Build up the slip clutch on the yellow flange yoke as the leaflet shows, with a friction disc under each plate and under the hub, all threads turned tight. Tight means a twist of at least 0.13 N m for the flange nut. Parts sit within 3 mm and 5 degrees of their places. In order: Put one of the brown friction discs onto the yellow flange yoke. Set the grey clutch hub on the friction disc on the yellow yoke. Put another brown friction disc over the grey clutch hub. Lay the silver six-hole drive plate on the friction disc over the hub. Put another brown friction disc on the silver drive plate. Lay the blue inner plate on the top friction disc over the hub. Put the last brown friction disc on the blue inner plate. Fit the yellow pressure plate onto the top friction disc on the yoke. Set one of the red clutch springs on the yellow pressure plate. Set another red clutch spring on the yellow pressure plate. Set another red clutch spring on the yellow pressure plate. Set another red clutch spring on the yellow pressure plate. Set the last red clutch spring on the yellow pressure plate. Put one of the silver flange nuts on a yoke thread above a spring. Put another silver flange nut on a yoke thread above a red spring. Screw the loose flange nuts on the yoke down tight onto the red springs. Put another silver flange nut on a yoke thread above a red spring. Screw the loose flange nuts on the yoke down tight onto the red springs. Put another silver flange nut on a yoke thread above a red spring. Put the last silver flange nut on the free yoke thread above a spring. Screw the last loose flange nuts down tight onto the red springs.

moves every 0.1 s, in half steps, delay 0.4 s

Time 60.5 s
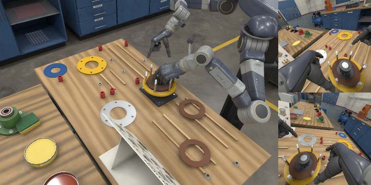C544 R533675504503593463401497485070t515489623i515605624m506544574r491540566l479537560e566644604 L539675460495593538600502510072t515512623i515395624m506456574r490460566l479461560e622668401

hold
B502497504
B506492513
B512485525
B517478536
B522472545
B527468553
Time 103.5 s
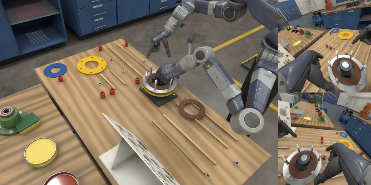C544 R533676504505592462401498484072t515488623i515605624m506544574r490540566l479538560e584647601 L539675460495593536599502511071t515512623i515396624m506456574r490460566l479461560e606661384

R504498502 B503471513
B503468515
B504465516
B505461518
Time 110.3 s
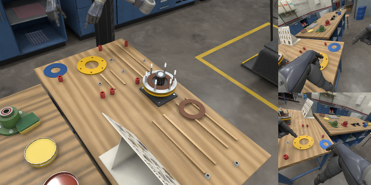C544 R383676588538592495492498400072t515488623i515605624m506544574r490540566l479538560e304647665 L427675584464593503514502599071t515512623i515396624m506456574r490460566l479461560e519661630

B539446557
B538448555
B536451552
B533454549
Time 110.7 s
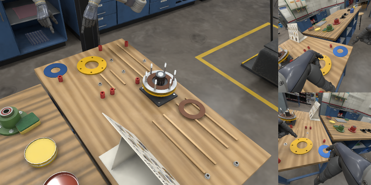C544 R378676568538592502510498401072t515488623i515605624m506544574r490540566l479538560e286647628 L422675571464593497495502600071t515512623i515396624m506456574r490460566l479461560e504661634

B530457545
B527461540
B524466535
B521471531
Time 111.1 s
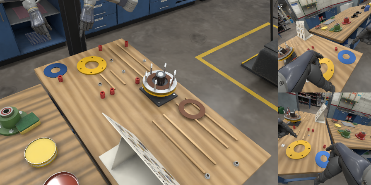C544 R377676549537592509527498404072t515488623i515605624m506544574r490540566l479538560e276647592 L420675560466593491479502598071t515512623i515396624m506456574r490460566l479461560e490661635

B517476526
B513481520
B509487513
B505493507
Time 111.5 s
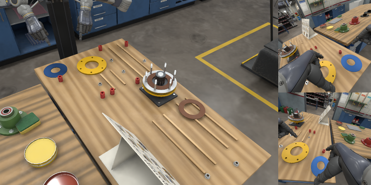C544 R378676535536592513538498408072t515488623i515605624m506544574r490540566l479538560e273647565 L419675551467593487467502594071t515512623i515396624m506456574r490460566l479461560e480661635

hold
hold
hold
hold
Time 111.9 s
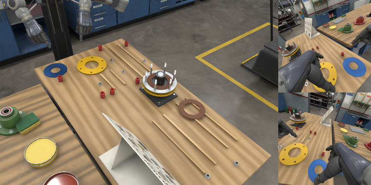C544 R379676529535592515543498410072t515488623i515605624m506544574r490540566l479538560e273647551 L420675547468593485462502592071t515512623i515396624m506456574r490460566l479461560e475661634

hold
hold
hold
hold
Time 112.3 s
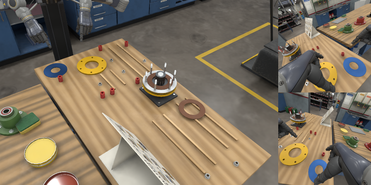C544 R380675529535592515543498410072t515488623i515605624m506544574r490540566l479538560e273647550 L420675548468593485462502592071t515512623i515396624m506456574r490460566l479461560e474661634

hold
hold
hold
hold
R498500500498496502500t500506502i500494502 L496502500500504500500t499488501i500507501
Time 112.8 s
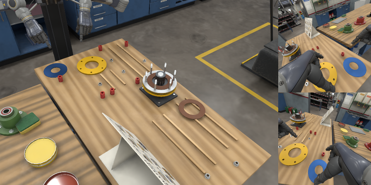C544 R380676529535592515543498410072t515488623i515605624m506544574r490540566l479538560e273647550 L420675547468593485462502592071t515512623i515396624m506456574r490460566l479461560e474661634

R498500500498490504500t500512501i500489501 L494504496500510500500t500484500i500512501
R496500500496482506500t500511501i500489501 L490510493500518500500t500484496i500512500
R494500498493476508500t500510499i500489496 L483514491500524500500t500487490i500507498
R492500499491472511500t500509495i500489489 L481516487500530500500t501488484i500509487
R492500499491468513500t500511488i501487483 L479518485498534500500t500495491i501511483
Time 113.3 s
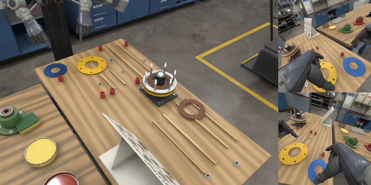C544 R379676529534593515545498411067t515491624i515602625m506544574r490540566l479538560e273647550 L419676547467593486464502593062t515505624i515401626m506456574r490460566l479461560e474661634

R494500498491466513500t501511486i500494492 L479518485498534500500t500497494i501507487
R494502498489468511500t500509497i500494499m500500499r500500499l500501498e500482496 L479518487500532500500t500492496i500503503m500500499r500500499l500499499e499494484
R492502501487468509500t499500497i500499497m500499500r500500501l500501499 L479518487500532498500t500498497i500499500m500500501r500499500l500499500
R490502501487466509500t500504497i501497498m500500499r500501500 L479518487498534498500t500498501i501504497m500501500
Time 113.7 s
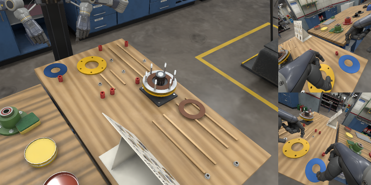C544 R378676528524596516562498421042t515507622i515583618m506544574r490540566l479538560e272645550 L416679544465593493483501599035t516486611i515417618m506456574r490460566l479461560e474662633

R492502501487466509500t501512493i502491497m500500497r500501498l500500498 L477518485498534500500t500503501i501500494m500500501r500500501
R492502501487468509500t500500499i500501500m500500501r499500500l500500501 L479518485500532500500t500502500l501501500
R492502501486468507500t501505498i501495496m500500499r500500499l500500499 L479518485500532500500
R490502501486468505500t500494498i499506498m500500502r500500501l500500501 L479518487498534500500
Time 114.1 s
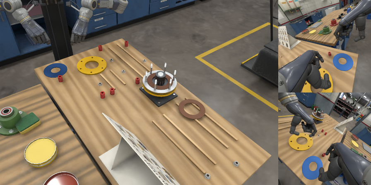C544 R376677527512599512580498440030t515515613i516577610m506543574r490540566l479539559e272641549 L411683541465594501509502600028t516482607i516422612m506456574r490460566l478460559e473662630

R490502501486468505500t500495498r500500501e496500502 L479518487498534500500
R490502501484466505500e500496500 L477518487500534500500
R490502501484466503500e496502502 L477518485500534500500
R490506501484468501500 L479518485498532500500
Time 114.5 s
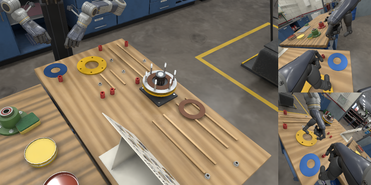C544 R374678527504600504591498459023t516520609i517573608m506543573r490540565l478539559e272641549 L407687538466594509531502595030t516484607i516422608m506456575r490460566l479461560e470662624

R492516499484468501500 L479522487498532500500
R492530499484468501500 L479528489500532498500e473492460
R494552496484468499500 L479534489500530498500e471494460
R496570494484466499500 L481538489498528500500e470500464
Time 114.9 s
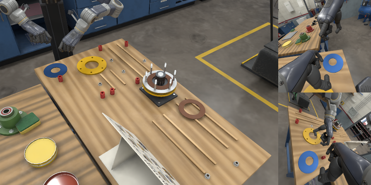C544 R372678526501600492599498487030t516516607i516578607m506543574r490540566l478539559e271641550 L402692535470594518557502582030t516484607i516421608m506456575r490460566l479461560e466662615

R495582492484466497500 L481544489498528500500
R495582490484468495500 L483544489500526500500
R495578490486470495500e505546518 L483540491500526500500
R495570492488472497500e509536513 L484534493498522500500
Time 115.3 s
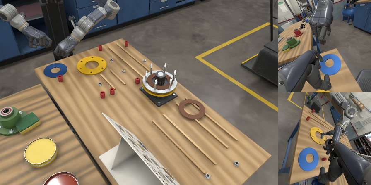C544 R370688524505598481599498512030t516516607i516578607m506543574r490540566l478539559e270647552 L398699532476594525575502566030t516484607i516421608m506456575r490460566l479461560e460661607

R498552496490480497500e509528511 L488524495498516500500
R500530500494488498500 L494514498500510500500
R500512502496494500500 L498506500
hold
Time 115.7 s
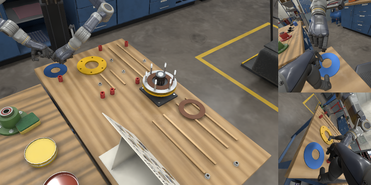C544 R370703522512596473594497533030t516516607i516578607m506543574r490540566l478539559e270658556 L394708530480594529586502551030t516484607i516421608m506456575r490460566l479461560e452662599

hold
hold
hold
hold
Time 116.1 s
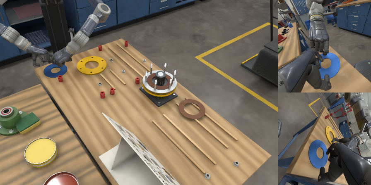C544 R369712521517594470590498543030t516516607i516578607m506543574r490540566l478539559e271662558 L393712528483594530590503544030t516484607i516421608m506456575r490460566l479461560e448662595

hold
hold
hold
R502498502
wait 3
R500506504 L502506504498502498500
R500516504 L502514504
R500528502500500498500 L502526504
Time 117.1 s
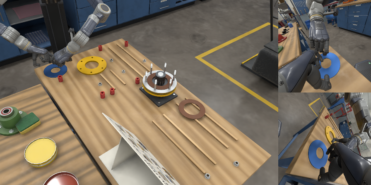C544 R370711521517594470590498543030t516516607i516578607m506543574r490540566l478539559e271662558 L393712528483594530590503544030t516484607i516421608m506456575r490460566l479461560e448662595

R500534502 L504534504
R500538504 L502536504
R500536504 L500536504
R500528504 L502528502
R500518502 L502518502
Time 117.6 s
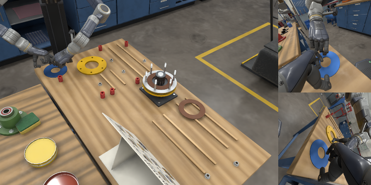C544 R370715521517594470590497543030t516516607i516578607m506543574r490540566l478539559e272664559 L393715528484594529590502543030t516484607i516421608m506456575r490460566l479461560e447663596

R500508502 L500508504
L498502504
hold
L500498502
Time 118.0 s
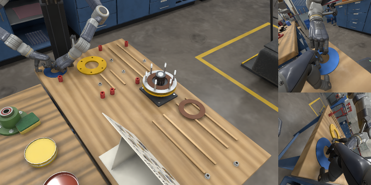C544 R370723521518594470590497543030t516516607i516578607m506543574r490540566l478539559e273669561 L393723529484594530590502543030t516484607i516421608m506456575r490460566l479461560e445666596

R500500502t500503499i500496500 Lt500497500i500504500
Rt501511499i501488500 Lt501488499i501512500
Rt502512499 Li501512500
R500500502t500502499i500498499m500500499r500500499l501500500 Lt500499500i500501499m500500499r500500499
Rt500502499i501498498m500500498r500500498l501500499 Lt500496498i501506496m500500497r500500497l500499498
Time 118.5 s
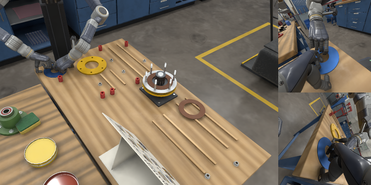C544 R370724521517594470590497543030t516516607i516578607m506543574r490540566l478539559e273669562 L393724529484594529590502543030t516484607i516422608m506456575r490460566l479461560e444666596

Rt500504498i501495497m500500497r500500497l501500498 Lt501490496i502513493l500500497
Ri501494498m500500497l500500498 L502500502t502486495i503517492m500500497r500500497
Rt500505499i501492498m500500497r500501498l500500498 Lt501486496m500500497r500500497l501500497
Rt500506499m500500497r500501498l500501498 L502498502500500500500t502483494i503519492m500500497r500500497
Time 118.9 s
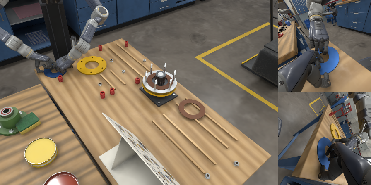C544 R370724521518594470590497543022t516521607i516573608m506543574r490540566l478539559e273669562 L393724529484594529590502543022t516478607i516426609m506456575r490460566l479461559e444666596

Rt500507499i501491498r500501498 Lm500500497r500500497l501499498
Rt501508498r500500498l500501499 Lm500500497r500500497l500500498
Rt501509498i502490497m500500499l500500499 Lm500500497l500500498
Lm500500497r500499497l500499498
Rt501510497i502488496m500500499r500501499l501500499
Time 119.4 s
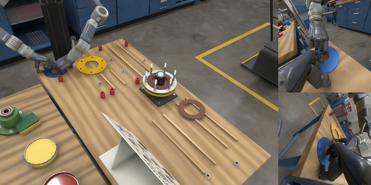C544 R370724521518594470590497543022t516522606i516574608m506544569r490541562l479540556e273669562 L393724529484594530590502543022t517478606i517426608m506456569r490460561l479461555e444666596

Lm500499498l500499499
Rt501511497i502487496m500501498r500501498 Lm500499498r499499499l500499499
hold
Rt501513496i502486495l500500499
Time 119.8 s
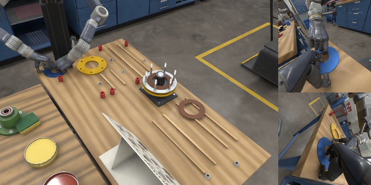C544 R370724521518594470590497543022t516522606i516574608m506544568r490541560l478540555e273669562 L393724529484594530590502543022t517478607i517426608m506456566r491460558l479460553e444666596

Lr500498499
R500498502t501514496i503485494m500500499r500500499l500501499 L502496502
hold
R500496502t501515495i503483493m500500499r500501499l500501499 L502494502
Re499492492 L502492502
R498490502t502517494i503482492m500500499r499501499l500500499 L502488502
R498474504 L502474502
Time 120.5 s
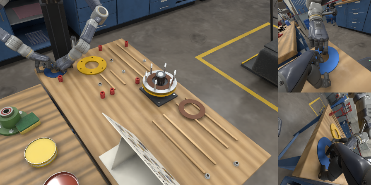C544 R370724521518594470590497543022t516522607i516573608m506545565r490542558l479541553e273669562 L393724529484594530591502542023t517478607i517426608m506455563r490457556l478459551e444666596

R500458504 L502458502e514480497
R502446504500498500500 L504444504
R508438503500496500500 L510436505500496500500
R522430505500488500500m500501499r500500499l500500499 L523430513500488500500
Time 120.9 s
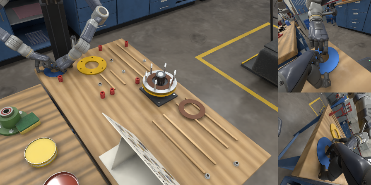C544 R370723521517594470590497543022t516522607i516574608m506545564r490543557l478542552e273668561 L393723529484594530590502543023t517478607i517426608m506455563r490457556l478459551e444666596

R540422503500482500500e533458454 L537422520500482500500
R552416505500476500500e547450447 L550416523500476500500
R559412506500474500500e557452448 L554414527500474502500
R561412508498474500500e563452452 L556412526500474500500e555474545
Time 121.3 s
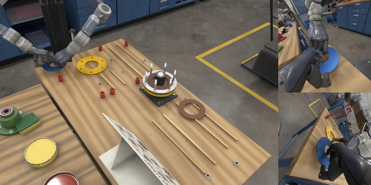C544 R371713521518594470590497544022t516522607i516574608m506545564r489543557l478542552e272664558 L394713529484594530590502543023t517478607i517426608m506455563r490457556l478459551e448663596

R559414508498474500500e567452456 L554412527500474500500e549470541
R555418507500474500500e568454464 L548418525500476500500e540472537
R549426507500478500500e564458472 L541428521500478500500
R534446506500484498500e547472483 L531446516500484500500
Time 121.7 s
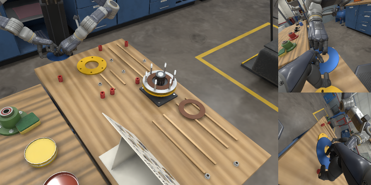C544 R383694521523594474580497560022t516522607i516574608m506546563r490543556l478542551e281654548 L404694534478594526580502559023t517478607i517426608m506455563r490457556l478459551e460660605

R520466505500488498500e531482490 L519464511500490500500
R508482503 L508482505500494500500
hold
hold
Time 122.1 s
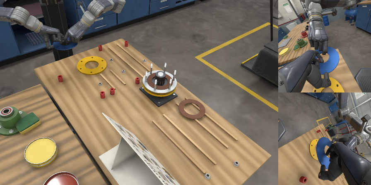C544 R395678522526594478569498572022t517522607i516574608m506546563r490543556l478542551e295644540 L414678538475594521569502572023t517478607i517426608m506455563r490457556l478459551e469654614

hold
hold
B498503498
L500496502 B496509494
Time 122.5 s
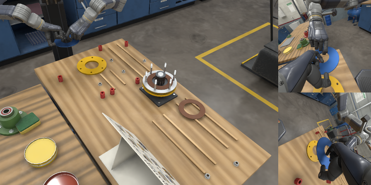C544 R397675523527594479567497575022t517522607i516574608m506546563r490543556l478542551e298642539 L416675539474594521567502574023t517478607i517426608m506455563r490457556l478459551e471652616

B493516489
B491523485
B488529481
B485535478
B483540474
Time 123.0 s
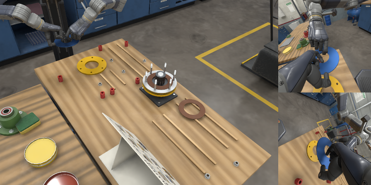C544 R397675523527594479567497574022t517522607i516574608m506546563r490543556l478542551e299642541 L415675539474594521568502574023t517478607i517426608m506455563r490457556l478459551e472652616

B481545471
B480549467
B478553465
B477557463
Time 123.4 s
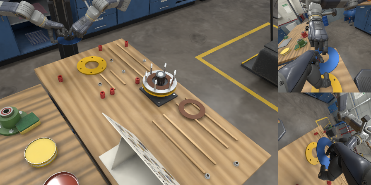C544 R400675530526594477571497570022t517522607i516574608m506546563r490543556l478542551e302642553 L419675545475594523572502570023t517478607i517426608m506455563r490457556l478459551e480652619

B476560461
B475563459
B474564458
B474565457
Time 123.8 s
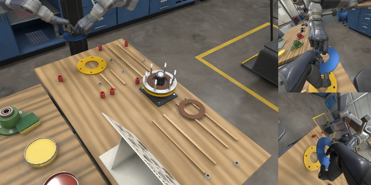C544 R404675542524594475578497563022t517522607i516574608m506546563r490543556l478542551e310642575 L425675555478594525578502562023t517478607i517426608m506455563r490457556l478459551e493652622

B474566457
B474565458
B475564459
B475562459
